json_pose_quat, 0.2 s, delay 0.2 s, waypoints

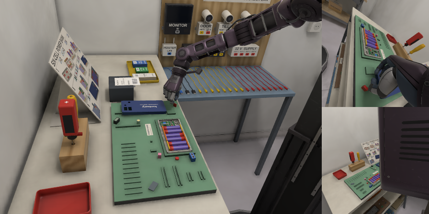R 162 -531 54, 1 1 -100, 91 41 1, 5, tips 15 27 91, 15 52 92, 6 36 62, -8 34 55, -18 34 49. Base. Camera 778 101 603, -55 -63 -55, -78 62 7
{"arm": {"position": [0.162, -0.531, 0.054], "rotation": [0.000, 0.544, 0.839, 0.005], "gripper": 0.005, "thumb": [0.015, 0.027, 0.091], "index": [0.015, 0.052, 0.092], "middle": [0.006, 0.036, 0.062], "ring": [-0.008, 0.034, 0.055], "little": [-0.018, 0.034, 0.049]}, "base": [0.000, 0.000, 0.000]}

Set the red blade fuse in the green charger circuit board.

{"arm": {"position": [0.142, -0.545, 0.042], "rotation": [0.000, 0.590, 0.807, 0.000], "thumb": [0.015, 0.027, 0.090], "ring": [-0.008, 0.034, 0.056], "little": [-0.018, 0.033, 0.050]}, "base": [0.000, -0.001, 0.000]}
